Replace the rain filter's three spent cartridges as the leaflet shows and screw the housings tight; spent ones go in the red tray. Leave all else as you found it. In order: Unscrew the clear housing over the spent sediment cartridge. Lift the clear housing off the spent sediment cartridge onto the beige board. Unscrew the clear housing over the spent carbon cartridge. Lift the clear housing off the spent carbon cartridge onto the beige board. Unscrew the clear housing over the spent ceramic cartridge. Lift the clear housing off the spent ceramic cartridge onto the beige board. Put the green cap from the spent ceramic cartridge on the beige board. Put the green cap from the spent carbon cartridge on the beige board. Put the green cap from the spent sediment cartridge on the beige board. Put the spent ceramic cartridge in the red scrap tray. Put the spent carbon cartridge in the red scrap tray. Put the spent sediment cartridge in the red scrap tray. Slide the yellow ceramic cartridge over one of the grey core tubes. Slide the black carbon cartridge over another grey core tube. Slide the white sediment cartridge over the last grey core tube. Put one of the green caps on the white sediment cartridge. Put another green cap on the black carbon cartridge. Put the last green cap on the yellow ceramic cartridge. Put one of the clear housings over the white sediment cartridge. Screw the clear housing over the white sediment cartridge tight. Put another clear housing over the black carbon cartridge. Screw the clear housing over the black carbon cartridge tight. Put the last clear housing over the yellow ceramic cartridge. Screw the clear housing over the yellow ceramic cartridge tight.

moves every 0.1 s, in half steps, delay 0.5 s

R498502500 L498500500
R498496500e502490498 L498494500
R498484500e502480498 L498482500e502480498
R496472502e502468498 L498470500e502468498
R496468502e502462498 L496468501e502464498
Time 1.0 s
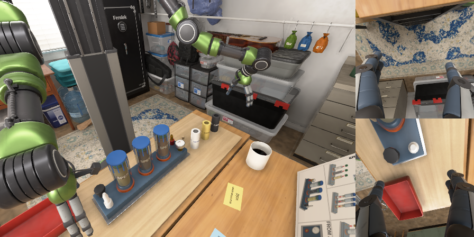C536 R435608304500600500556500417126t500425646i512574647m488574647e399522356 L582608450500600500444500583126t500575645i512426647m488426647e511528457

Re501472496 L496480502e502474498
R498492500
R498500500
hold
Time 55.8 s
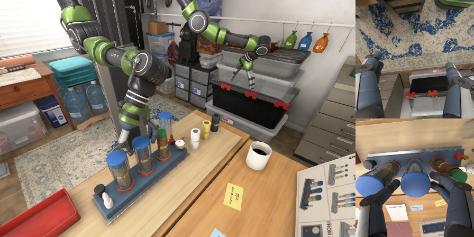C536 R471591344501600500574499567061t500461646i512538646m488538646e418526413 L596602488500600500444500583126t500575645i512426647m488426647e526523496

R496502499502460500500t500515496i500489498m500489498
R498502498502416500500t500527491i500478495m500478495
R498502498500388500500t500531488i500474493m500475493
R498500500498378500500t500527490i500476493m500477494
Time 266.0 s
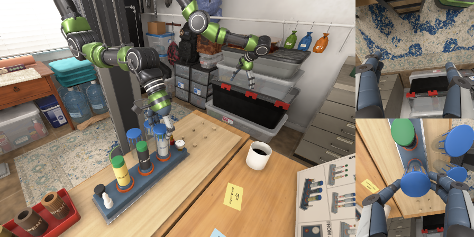C536 R485590360500600500438500579049t500467645i512533647m488533647e406536427 L596602488500600500444500583126t500575645i512426647m488426647e526523496

R496500501498624500500i500480496m500480496
R496498501500622500500t500522494i500481496m500481496
R496498502500622500500
R496498502500616500500t500516496i500486497m500486497
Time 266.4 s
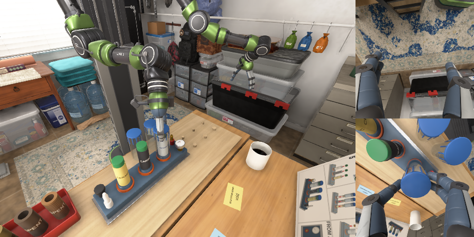C536 R485590359500600501500499600047t500469644i512533646m488533646e412534426 L596602488500600500444500583126t500575645i512426647m488426647e526523496

R496498502500578502500t500506499i500495499m500495499
R496498501t500499500i500501500m500501500
Rt500498500i500502500m500502500
Rt500497500i500503500m500503500
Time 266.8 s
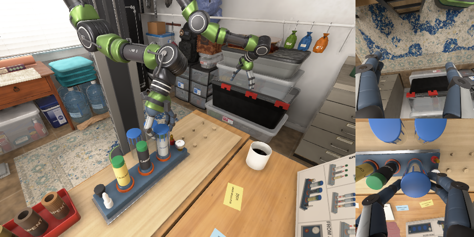C536 R485590359501600500570499571047t500468644i512533646m488533646e423526420 L596602488500600500444500583126t500575645i512426647m488426647e526523496

Rt500497500i500504500m500504500
Rt500495500i500504500m500504500
Ri500502500m500502500
Rt500497501m500501500
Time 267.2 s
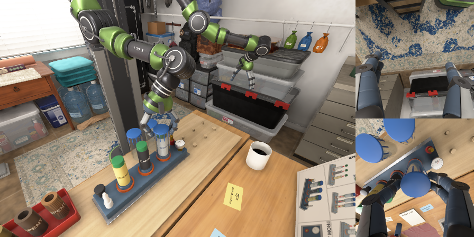C536 R485590360500600500594500534051t500466645i512535647m488535647e430518413 L596602488500600500444500583126t500575645i512426647m488426647e526523496

hold
R498502500500478500500
R498502500500438500500
R498502500500402498500
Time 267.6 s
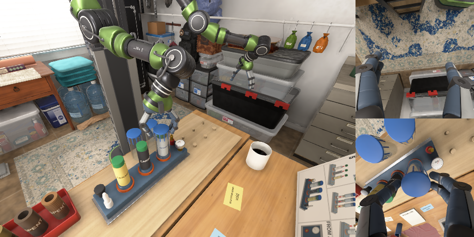C536 R485590360500600500594500534059t500462645i512538647m488538646e430518413 L596602488500600500444500583126t500575645i512426647m488426647e526523496

R498500500498384498500
R496500501498380500500
R496500501498380500500
R498502500498380500500
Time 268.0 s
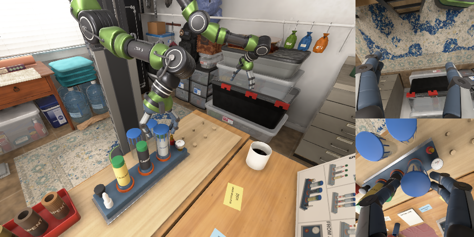C536 R485590359500600500591500542061t500460646i512538646m488538646e430518414 L596602488500600500444500583126t500575645i512426647m488426647e526523496

R498502500498382498500
R498502500498382498500
R498500500500380498500
R500500498498402498500t500505500i500495500m500495500
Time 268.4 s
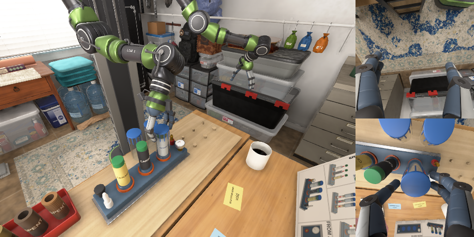C536 R485590359500600501541499591061t500460646i512538647m488538646e421528421 L596602488500600500444500583126t500575645i512426647m488426647e526523496

R498500496498440498500
R496504499t500505500i500495500m500495500
R496504501500492500500t500505500i500495500m500499500
R498502500500520500500t500508498i500494499m500494499
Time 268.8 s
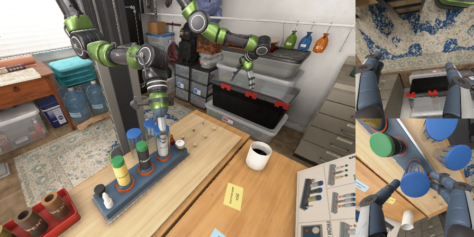C536 R485590360500600501468499595061t500460646i512538647m488538646e410535426 L596602488500600500444500583126t500575645i512426647m488426647e526523496

R496502501500562500500t500520494i500484497m500484497
R496502501500598500500t500531488i500475493m500474493
R496502501500618500500
R496500501500622500500t500529490
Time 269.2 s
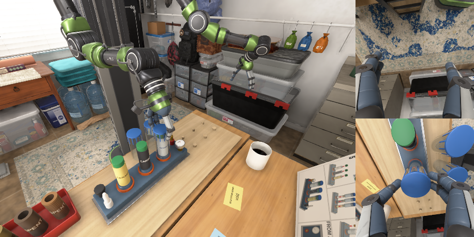C536 R485590359500600500436500577052t500466646i512534647m488535647e406536427 L596602488500600500444500583126t500575645i512426647m488426647e526523496

R496500501498624500500t500526492i500478495m500478495
R496500501498624500500t500524493i500479495m500479495
R496500501498624502500t500523493i500480495m500480495
R496500501500624502500t500522494i500481496m500481496
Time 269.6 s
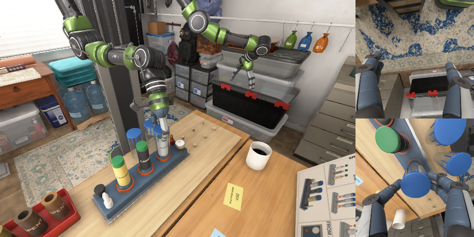C536 R485591359500600501472499596047t500469645i512533646m488533646e408535427 L596602488500600500444500583126t500575645i512426647m488426647e526523496

R496500502500624502500t500521494
R496498501500598502500t500511498i500490499m500490499
R496498501500556502500t500501500i500500501m500500501
Rt500499500i500501500m500501500
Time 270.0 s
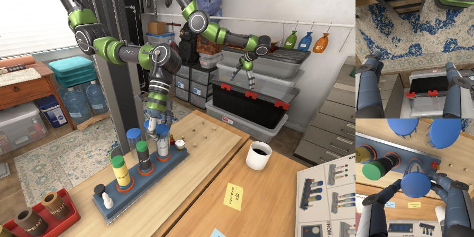C536 R485591359501600500547499588047t500469645i512533646m488533646e418530423 L596602488500600500444500583126t500575645i512426647m488426647e526523496

R498502500502502500500t500498500i500502500m500502500
R498502500502474500500t500497499i500503499m500503499
R498502500500434500500t500495500i500504500m500504500
R498502500500402500500t500495500m500503500
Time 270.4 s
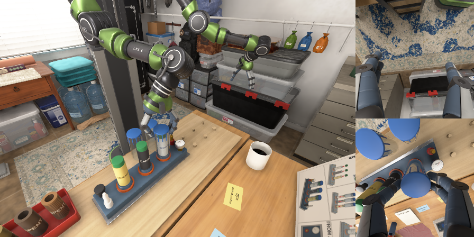C536 R485591360500600499592500538048t500468645i512533647m488533647e429519415 L596602488500600500444500583126t500575645i512426647m488426647e526523496

R496502501500386500500i500502500
R496500501500382500500
R498500500498382498500
R498500500498382498500
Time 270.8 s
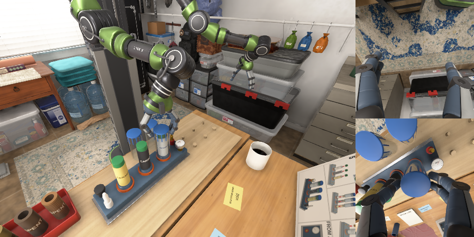C536 R485591359500600500587500549056t500464645i512537647m488537646e429520415 L596602488500600500444500583126t500575645i512426647m488426647e526523496

R498502500498380498500
R498502500498380500500
R498502500498382498500
R498500498498404498500t500505501i500495500m500495500
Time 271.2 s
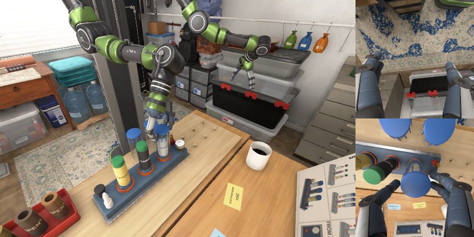C536 R485591359500600501541499591061t500461645i512538647m488538647e421528421 L596602488500600500444500583126t500575645i512426647m488426647e526523496

R498500498498442498500
R498500498500474498500i500495500m500495500
R498502500500490500500t500505500i500495500m500499500
R496502501500520500500t500508498i500494499m500493499
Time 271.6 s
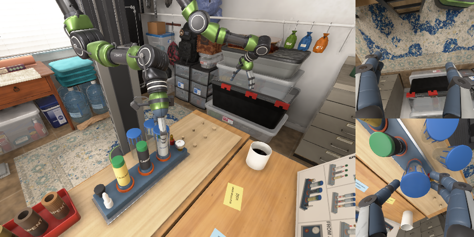C536 R485591360500600501467499594061t500461645i512539647m488538647e410535426 L596602488500600500444500583126t500575645i512426647m488426647e526523496

R496502501500562500500t500520494i500484497m500484497
R496502499500600500500t500530488i500476493m500475493
R496500499500618500500t500528490i500478494m500478494
R496500501500622500500t500527491i500478494m500477494
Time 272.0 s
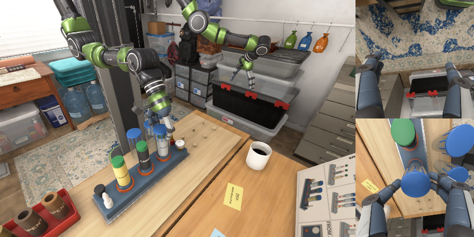C536 R486591359500600500436500577052t500466646i512535647m488535647e406536427 L596602488500600500444500583126t500575645i512426647m488426647e526523496

R494500501498624500500t500524493i500479495m500479495
R494500501498624500500t500523493i500480495
R496500502498622500500t500522493m500480495
R496500502500622500500t500522494i500481496m500481496
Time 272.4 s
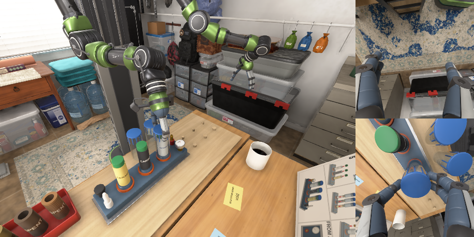C536 R485591359500600501472499596047t500469644i512533646m488533646e408535427 L596602488500600500444500583126t500575645i512426647m488426647e526523496

R496498502500622500500t500521494
R496498501500600502500t500511498i500491499m500490499
R496498501500556502500t500501500i500500501m500499500
Rt500499500i500501500m500501500
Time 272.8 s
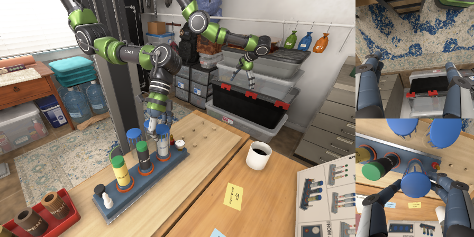C536 R485591359501600500548499588047t500469645i512533646m488533646e419530423 L596602488500600500444500583126t500575645i512426647m488426647e526523496

Rt500498500i500502500m500503500
Rt500497500i500503500m500503500
Rt500497500i500504500m500504500
Rt500497500
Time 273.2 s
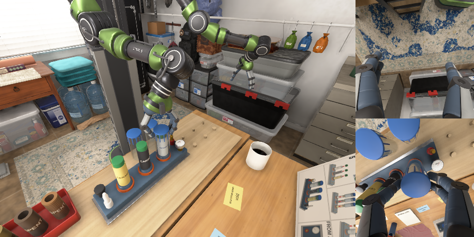C536 R485591360500600500593500538048t500468645i512533647m488533647e429519415 L596602488500600500444500583126t500575645i512426647m488426647e526523496

Rt500497500i500502500m500502500
R498502500500478500500
R498502500500436500500t500498501
R498502500500402500500
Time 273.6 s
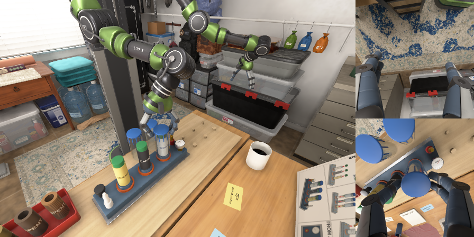C536 R485591360500600500594500534054t500465645i512536647m488536647e430518413 L596602488500600500444500583126t500575645i512426647m488426647e526523496

R498500500500384500500
R498500500498382498500
R498500500498380498500
R498502500498380498500
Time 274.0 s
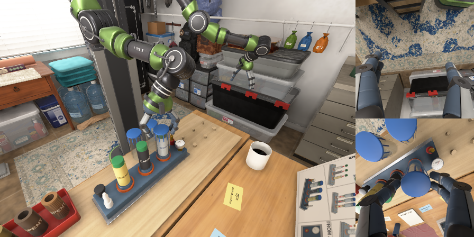C536 R485591359500600500591500542059t500462645i512538647m488538647e430518414 L596602488500600500444500583126t500575645i512426647m488426647e526523496

R498502500498380500500
R498502500498380500500
R498500498498380498500
R498500498498402498500t500505500i500495500m500495500
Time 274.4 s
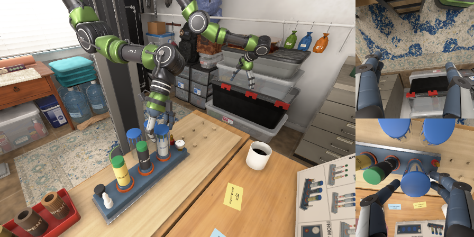C536 R485591359500600500542499591061t500461646i512538647m488538647e421528421 L596602488500600500444500583126t500575645i512426647m488426647e526523496

R498500498498442498500
R498500500500474500500t500505500i500495500m500495500
Rt500501500i500499500m500499500
R496500499500520500500t500509498i500493499m500493499
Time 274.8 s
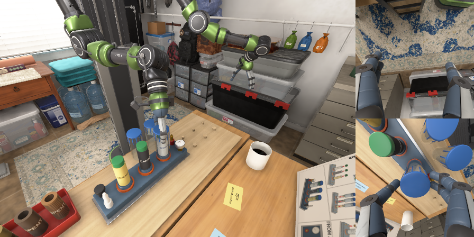C536 R485591360500600501467499595061t500461646i512538647m488538647e410534426 L596602488500600500444500583126t500575645i512426647m488426647e526523496

R496502499500562500500t500521493i500483496m500483496
R496502501500598500500t500532488i500474493m500474493
R496500501500618500500t500529489i500476493m500476493
R496500501500622500500t500527491i500477494m500476494
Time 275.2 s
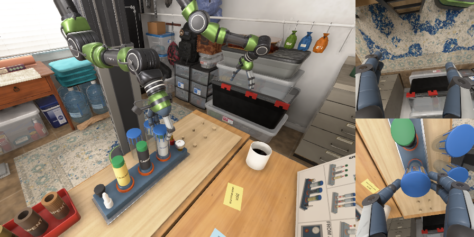C536 R486591360500600500436500577052t500466646i512535647m488535647e406536427 L596602488500600500444500583126t500575645i512426647m488426647e526523496

R494500501498624500500t500525492i500478495m500478495
R496498501498624500500t500523493i500480495m500480495
R496498502498624500500t500522494i500481496
R496498502500622500500t500521494m500481496
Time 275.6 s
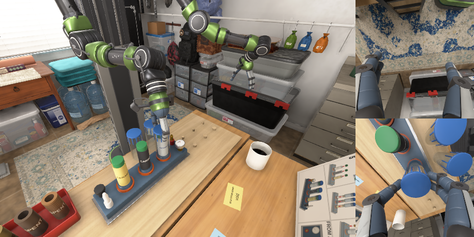C536 R485591359500600501472499596047t500469645i512533646m488533646e409535427 L596602488500600500444500583126t500575645i512426647m488426647e526523496

R496498502500622500500i500482496m500482496
R496498501500598502500t500511498i500491499m500491499
R496498501500556502500t500501500i500500501m500500501
Rt500499500i500501500m500501500
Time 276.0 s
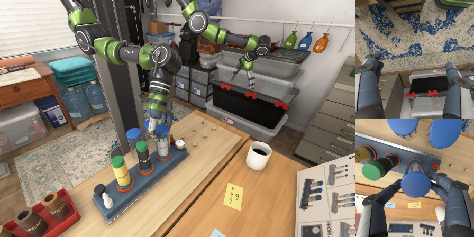C536 R485591359501600500547499588047t500469645i512533646m488533646e419530423 L596602488500600500444500583126t500575645i512426647m488426647e526523496

R498500500500502500500t500498500i500502500m500502500
R498502500500474500500t500497499i500503499m500503499
R498502500500434500500t500495500i500504500m500504500
R498504500500402500500t500495500m500503500
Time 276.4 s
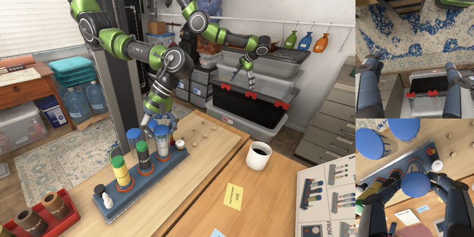C536 R485591360500600500593500536049t500468645i512534647m488534647e430518414 L596602488500600500444500583126t500575645i512426647m488426647e526523496

R498502500500386500500i500502500
R498500500500382500500
R498500500498380498500
R496502501498382498500
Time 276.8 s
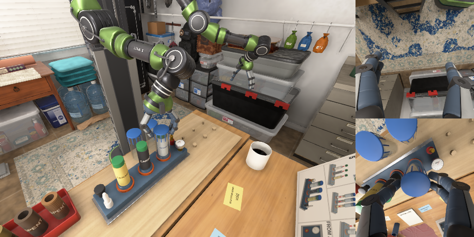C536 R485591360500600500587500549056t500464645i512537647m488537647e429520415 L596602488500600500444500583126t500575645i512426647m488426647e526523496

R496502501498382498500
R498500498498382500500
R498500498498380500500
R500500498498402498500t500505501i500495500m500495500
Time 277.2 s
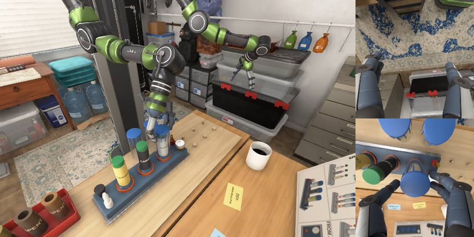C536 R485591360500600501532499595061t500461645i512539647m488538647e418530423 L596602488500600500444500583126t500575645i512426647m488426647e526523496

R498500498500442498500
R498502500500476498500i500495500m500495500
R496502501500492500500t500505500i500495500m500499500
R496502501500512500500t500508498i500493499m500493499
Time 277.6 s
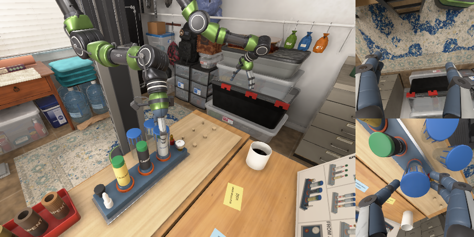C536 R485591360500600500467499595061t500461645i512539647m488538647e410535426 L596602488500600500444500583126t500575645i512426647m488426647e526523496

R496502499500544500500t500520494i500484496m500484496
R496502499500572500500t500531488i500475493m500474493
R496500499500586500500t500528490i500477494m500477494
R496500501498572500500m500477494
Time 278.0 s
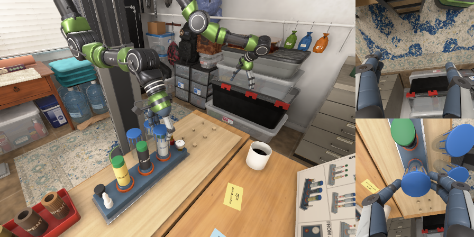C536 R486591360500600500436500577052t500466646i512535647m488535647e406536427 L596602488500600500444500583126t500575645i512426647m488426647e526523496

R496498501498544498500t500525492i500479495m500478495
Rt500523493i500480495m500479495
Rt500522493m500480495
R496500501500504500500t500522494i500481496
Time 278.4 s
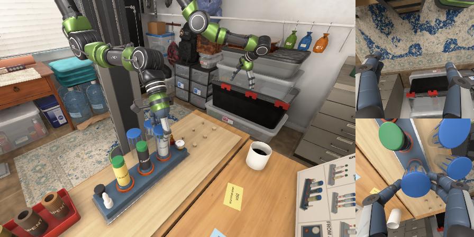C536 R485591359500600501468499595047t500469645i512533646m488533646e409535426 L596602488500600500444500583126t500575645i512426647m488426647e526523496

Rt500521494m500480496
R496500501500514500500i500482496
R496500501500530500500m500481496
R496500501500544500500
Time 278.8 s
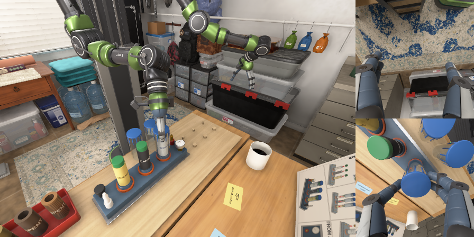C536 R485591359501600500484500599047t500469645i512533646m488533646e411534426 L596602488500600500444500583126t500575645i512426647m488426647e526523496

R496500501500550500500
R498500500498544498500
hold
Rt500519495i500486497
R506500499500508500500i500487497
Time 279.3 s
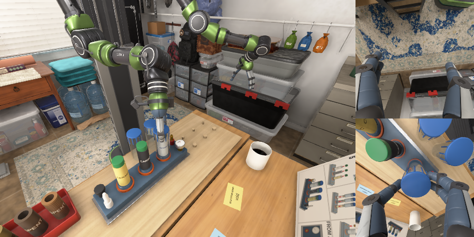C536 R485591359500600500496500600048t500469645i512533646m488534647e412533425 L596602488500600500444500583126t500575645i512426647m488426647e526523496

Rt500518495i500488497
Rm500481496
hold
Rt500509498i500494499m500490498
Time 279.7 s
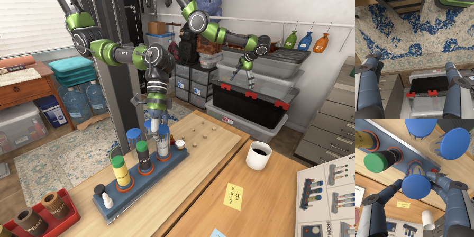C536 R484591359500600500513500599047t500469645i512530646m488535647e414532425 L596602488500600500444500583126t500575645i512426647m488426647e526522495

R506500499500502498500t500501500i500499500m500499500
Rt500499500i500501500m500501500
Rt500497500i500503500m500502500
R504500499t500497500i500503500m500504500
Rt500492500i500507500m500507500
Ri500508500m500504500
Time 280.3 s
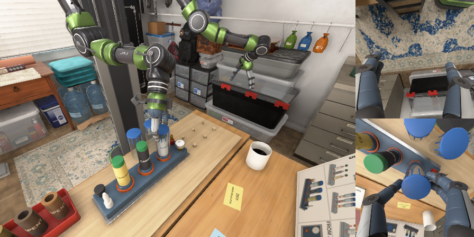C536 R484591360499600500514500599047t500468645i512531646m488535647e415532425 L596602488500600500444500583126t500575645i512426647m488426647e526522495

Ri500506500
Ri500502500
hold
R496502501t500499501
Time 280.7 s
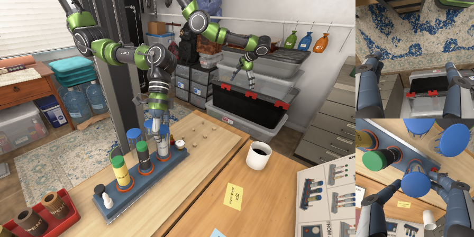C536 R485591359500600500514500599055t500465645i512536647m488538647e415532424 L596602488500600500444500583126t500575645i512426647m488426647e526523496

R496502501
hold
hold
R496482501
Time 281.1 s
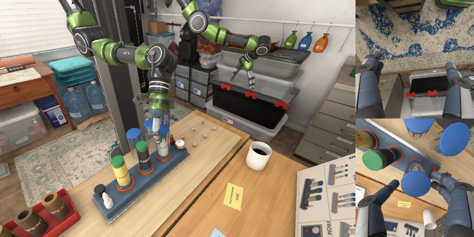C536 R485591359500600500515500599066t500458645i512542647m488541647e415532424 L596602488500600500444500583126t500575645i512426647m488426647e526523496

R496462502t500499500i500501500m500501500
R493448507
R486450518
R471464544
R457482572
R445504592
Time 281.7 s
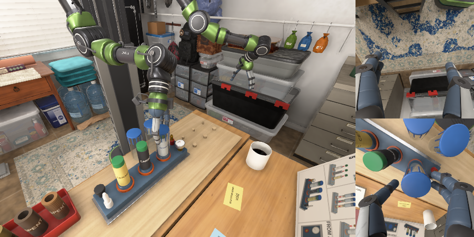C536 R485589359500600500515500599067t500457646i512541647m488541647e415532425 L596602488500600500444500583126t500575645i512426647m488426647e526523496

R443522592
R453540575
R466550551
R481548527
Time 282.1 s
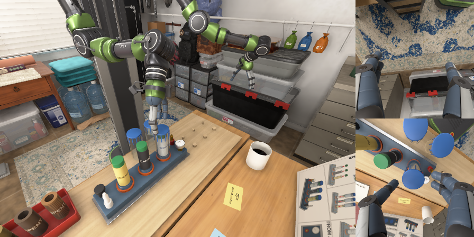C536 R482581364500600500515500599068t500457646i512542647m488542647e410535429 L596602488500600500444500583126t500575645i512426647m488426647e526523496

R490538513
R495526507
R496514502
hold
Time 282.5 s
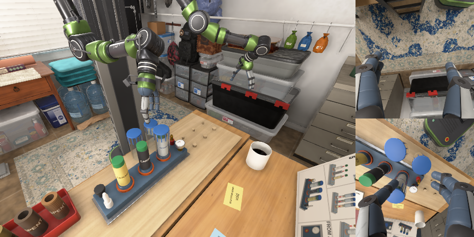C536 R473585379500600500515500599068t500457646i512542647m488542647e398540438 L596602488500600500444500583126t500575645i512426647m488426647e526523496

hold
R498502500
hold
R498502500
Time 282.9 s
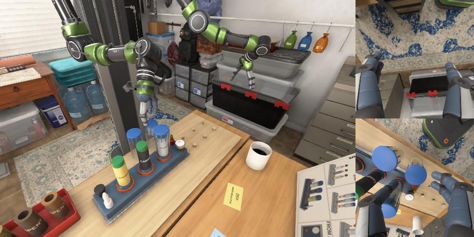C536 R471591382500600500515500599068t500457646i512542647m488542647e397541439 L596602488500600500444500583126t500575645i512426647m488426647e526522495

hold
hold
hold
R500500500
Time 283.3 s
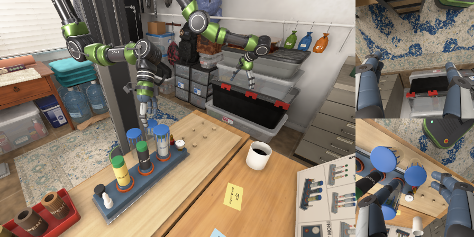C536 R471592382500600500515500599068t500457646i512542647m488542647e397541439 L596602488500600500444500583126t500575645i512426647m488426647e526523495

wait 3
R498516500
R498530500
R498544500
R498548502t500504500i500496500m500496500
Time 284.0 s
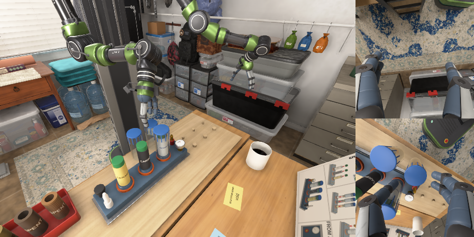C536 R472592382500600500515500599068t500457646i512542647m488542647e397541439 L596602488500600500444500583126t500575645i512426647m488426647e526523496

R498542500t500505500i500495500m500495500
R498530500i500495500
R498516500t500505500i500495500m500495500
Rt500505500i500495500m500495500
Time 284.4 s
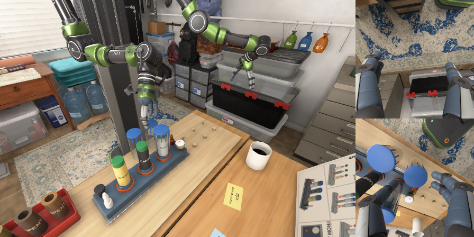C536 R472596382500600500515500599068t500457646i512542647m488542647e397541439 L596602488500600500444500583126t500575645i512426647m488426647e526523495

Rt500505500i500495500m500495500
R496502501t500505500i500495500m500495500
Rt500502500i500499500m500495500
R496498501t500504499i500498499m500498499
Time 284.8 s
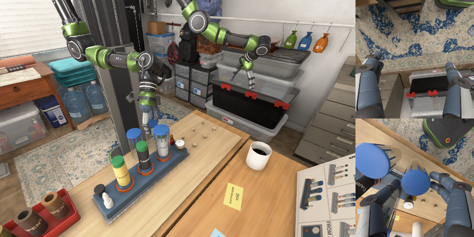C536 R472602382500600500515500599059t500461646i512538647m488537647e398541439 L596602488500600500444500583126t500575645i512426647m488426647e526523495

R498482500t500510498i500493499m500494499
R498458500500496500500t500516496i500488498m500489498
R498426500500488500500t500516496i500487498m500488498
R496400501500478500500t500516496i500486497m500487497
R496384501500472500500
